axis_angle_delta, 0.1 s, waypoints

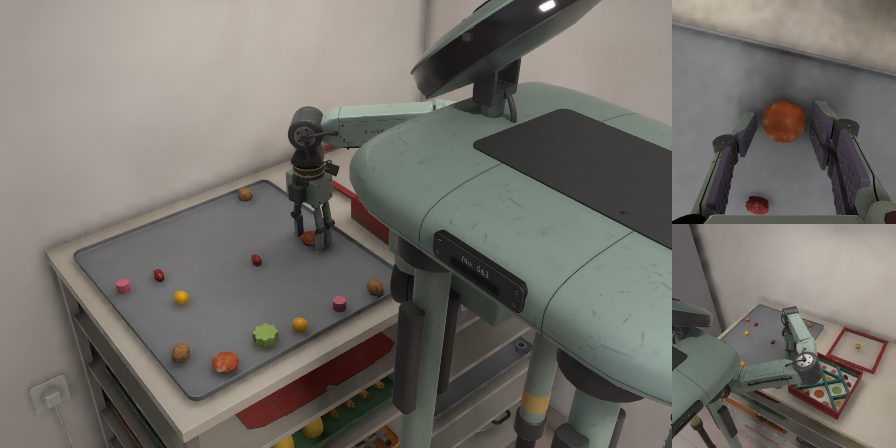R 659 -58 24, 0 0 -100, -97 -25 0, 56. Base. Camera -371 615 868, 68 -49 -55, -59 -81 -1

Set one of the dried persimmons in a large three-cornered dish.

position: 0.1 -0.1 0.0; rotation: 0.02 -0.18 0.98 0.9; gripper: 4.0
base: 0.0 0.0 0.0
